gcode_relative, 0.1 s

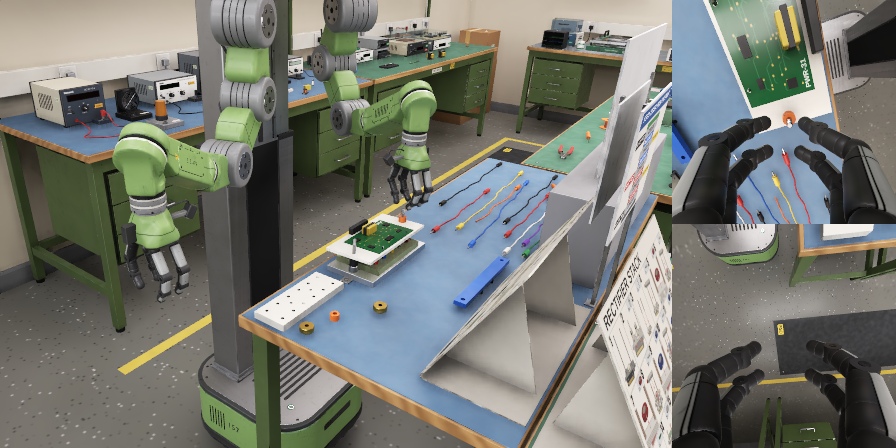R 218 -580 926, 0 0 -100, 100 -7 0, 49, tips 18 -33 147, 18 33 147, -18 32 146, -18 -32 147. L 370 67 922, 0 0 -100, -95 32 0, 29, tips 19 23 147, 18 -22 147, -18 -20 146, -18 20 146. Base. Camera 978 -1106 1472, -52 74 -43, 81 59 3

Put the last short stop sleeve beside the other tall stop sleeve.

T1 G91 G1 X0.0 Y0.0 Z0.0 A0.0 B0.0 C0.0 S49.3
T2 G91 G1 X5.6 Y-22.1 Z-0.1 A0.0 B0.0 C-5.2 S29.6
T2 M100 (middle) 0.0 0.1 0.9
